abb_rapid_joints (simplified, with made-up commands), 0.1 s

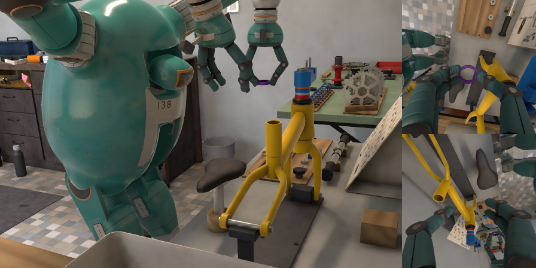R joints 105 83 -70 127 111 -71 -92, 384 -145 361, 12 33 -94, -94 34 0, 58, tips 0 -38 145, 12 37 147, -12 37 147. L joints 126 65 -96 123 -66 74 89, 360 119 319, -3 -1 -100, 98 19 -3, 27, tips 0 22 145, 12 -22 146, -12 -21 146. Torso joints 463. Base. Camera 743 -920 522, -47 83 -30, 88 47 -6
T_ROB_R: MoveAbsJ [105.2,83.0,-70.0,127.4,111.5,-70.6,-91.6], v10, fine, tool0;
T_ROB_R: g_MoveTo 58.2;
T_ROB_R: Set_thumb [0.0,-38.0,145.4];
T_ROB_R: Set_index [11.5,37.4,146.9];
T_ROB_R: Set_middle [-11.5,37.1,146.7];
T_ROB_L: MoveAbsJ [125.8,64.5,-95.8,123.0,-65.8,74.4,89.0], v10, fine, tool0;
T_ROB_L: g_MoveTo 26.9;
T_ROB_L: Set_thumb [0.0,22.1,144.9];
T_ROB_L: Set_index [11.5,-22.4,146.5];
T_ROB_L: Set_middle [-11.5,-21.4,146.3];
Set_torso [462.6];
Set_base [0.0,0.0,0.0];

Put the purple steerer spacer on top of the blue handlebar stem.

T_ROB_R: MoveAbsJ [105.0,82.9,-70.2,127.3,111.4,-70.5,-91.7], v10, fine, tool0;
T_ROB_R: g_MoveTo 57.6;
T_ROB_R: Set_thumb [0.0,-37.4,145.4];
T_ROB_R: Set_index [11.5,37.4,147.0];
T_ROB_R: Set_middle [-11.5,37.5,146.8];
T_ROB_L: MoveAbsJ [130.3,61.8,-93.5,117.9,-59.7,78.4,88.0], v300, fine, tool0;
T_ROB_L: g_MoveTo 12.1;
T_ROB_L: Set_thumb [0.0,3.6,138.1];
T_ROB_L: Set_index [11.5,-6.6,141.5];
T_ROB_L: Set_middle [-11.5,-6.7,141.2];
Set_base [0.0,0.2,0.0];
